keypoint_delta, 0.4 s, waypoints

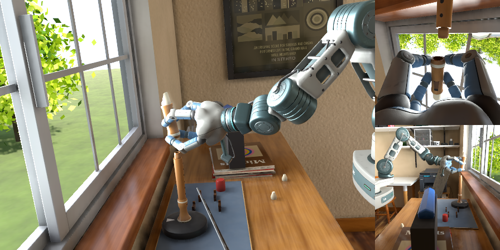R -58 236 921, -85 17 51, -47 -68 -56, 38, tips 0 -29 157, 31 0 157, 0 29 157, -28 0 156. Base. Camera 536, -2 24 97, 100 9 0

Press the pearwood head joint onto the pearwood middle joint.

R506549484491456503511474518t500529485i455500470m502456470r542500471 B500500500
